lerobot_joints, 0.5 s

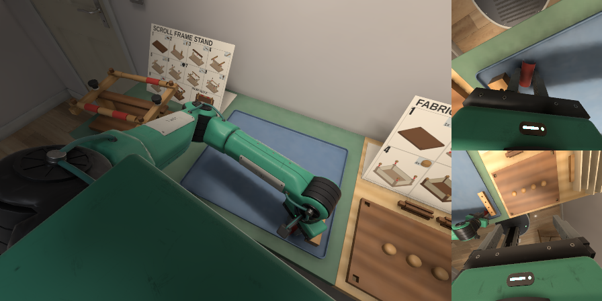R joints 117 65 -93 118 -70 103 -125, 462 -321 387, 0 0 -100, 0 -100 0, 110. L joints 59 19 -92 114 -121 91 68, 388 -8 17, 0 1 -100, 45 89 0, 27. Torso joints 667. Base. Head 37 53. Camera 115 42 649, 48 36 -80, 60 -80 0
{"right_j1.pos": 116.6, "right_j2.pos": 65.1, "right_j3.pos": -93.3, "right_j4.pos": 118.4, "right_j5.pos": -70.0, "right_j6.pos": 102.7, "right_j7.pos": -124.7, "right_grip.pos": 100, "left_j1.pos": 59.2, "left_j2.pos": 19.2, "left_j3.pos": -91.6, "left_j4.pos": 113.9, "left_j5.pos": -121.2, "left_j6.pos": 91.4, "left_j7.pos": 67.9, "left_grip.pos": 25, "t1.pos": 666.5, "forward.pos": 0.0, "left.pos": 0.0, "turn_left.pos": 0.0, "pan.pos": 36.6, "tilt.pos": 52.8}

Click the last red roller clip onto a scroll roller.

{"right_j1.pos": 116.6, "right_j2.pos": 65.1, "right_j3.pos": -93.3, "right_j4.pos": 118.4, "right_j5.pos": -70.0, "right_j6.pos": 102.7, "right_j7.pos": -124.7, "right_grip.pos": 100, "left_j1.pos": 60.7, "left_j2.pos": 19.2, "left_j3.pos": -89.9, "left_j4.pos": 115.8, "left_j5.pos": -119.1, "left_j6.pos": 93.4, "left_j7.pos": 68.8, "left_grip.pos": 1, "t1.pos": 666.6, "forward.pos": 0.0, "left.pos": 0.0, "turn_left.pos": 0.0, "pan.pos": 36.5, "tilt.pos": 52.8}
